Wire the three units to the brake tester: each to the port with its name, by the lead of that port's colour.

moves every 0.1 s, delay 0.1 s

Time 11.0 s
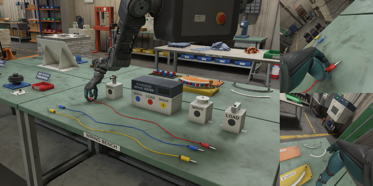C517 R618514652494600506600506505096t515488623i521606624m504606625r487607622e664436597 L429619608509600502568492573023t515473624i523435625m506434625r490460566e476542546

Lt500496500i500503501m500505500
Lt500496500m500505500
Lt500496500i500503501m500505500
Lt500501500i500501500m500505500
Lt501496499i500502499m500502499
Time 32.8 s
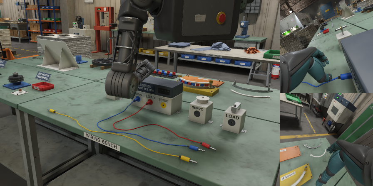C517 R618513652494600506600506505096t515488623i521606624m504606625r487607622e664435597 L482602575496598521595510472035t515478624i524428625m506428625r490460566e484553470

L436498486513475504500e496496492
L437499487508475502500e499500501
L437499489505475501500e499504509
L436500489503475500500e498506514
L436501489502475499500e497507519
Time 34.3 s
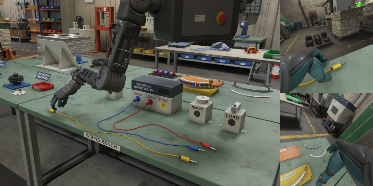C517 R618513652494600506600506505096t515488623i521606624m504606625r487607622e664435597 L392612559468593518559504581034t515478624i524429625m507429625r490460566e472555495

L498501499
hold
hold
L500500500
L498500501499500497500t500496500i500504500m500504500
L495500503496500493500
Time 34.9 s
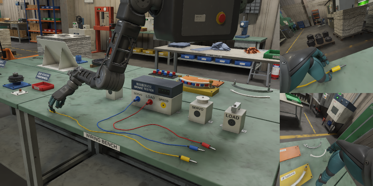C517 R618513652494600506600506505096t515488623i521606624m504606625r487607622e664435597 L390613558468593518556504582034t515478624i524429625m507429625r490460566e471555497

L492500504493499489500t500496500m500504500
L490501505492499486500t500493499i499503499m500503499r500500499
L491502505492499485500t500499500i500501500m500501500r500500501
L491503504492500486500t501493498i500504499m500503499r500500499
L494507503494500490500t500502501i500498501m500499501r500500501
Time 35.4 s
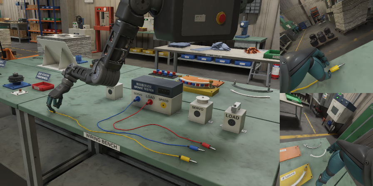C517 R618513652494600506600506505096t515488623i521606624m504606625r487607622e664435597 L387614560486599507556502583022t515471624i523434625m507434624r490460566e464552507

L497510502497500495500i500499501
L500512500
L500509500
L500506500
hold
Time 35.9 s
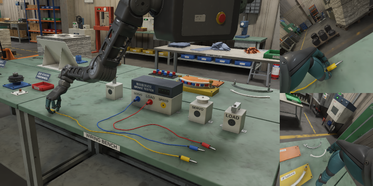C517 R618513652494600506600506505096t515488623i521606624m504606625r487607622e664435597 L386618560495600501556502583024t515473625i524433626m507433625r490460566e461549513

hold
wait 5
L501502500t500494500i500507500m500505500
hold
Lt500494500i500507500m500505500
Lt500493499i500507499m500505500
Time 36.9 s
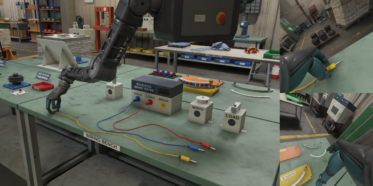C517 R618513652494600506600506505096t515488623i521606624m504606625r487607622e664435597 L386619561495600502556501583018t515470625i524438626m507437625r490460566e461549514

Lt500493499i500507499m500505500
L500503498t500498499i500502499m500505500
Lm500505500
Lm500505500
Lm500505500
